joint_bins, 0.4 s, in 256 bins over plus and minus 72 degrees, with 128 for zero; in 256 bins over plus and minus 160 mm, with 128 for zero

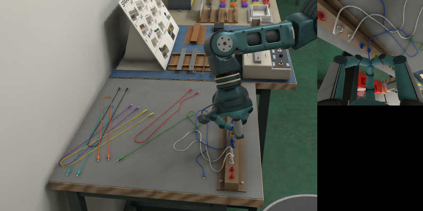R joints -22 9 81 30 -94 103, 356 142 61, -12 -24 -96, 25 -95 20, 0, tips 0 -8 136, 9 5 136, -5 3 135. Torso joints 833. Base. Camera 390 978 677, 16 -83 -54, -99 -16 -6

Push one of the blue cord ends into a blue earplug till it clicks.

132 98 156 137 179 136 9 128 130 126 126 126 126 130 126 126 128 128 128 128
